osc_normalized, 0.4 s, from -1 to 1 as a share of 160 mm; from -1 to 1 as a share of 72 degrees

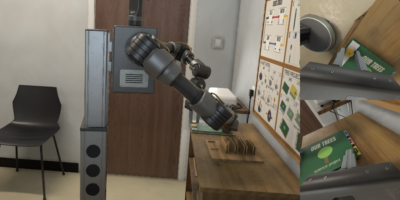R 577 153 32, 41 75 -51, 88 -48 0, 0. L 420 289 37, 0 0 -100, 98 20 0, 32. Base. Camera -36 -1546 544, 11 97 -21, 99 -10 5

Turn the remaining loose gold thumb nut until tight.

[0.000, 0.000, 0.000, 0.000, 0.000, 0.000, 1.00, -0.003, 0.000, -0.002, 0.001, -0.002, 0.682, 0.41, 0.000, 0.000, 0.000]
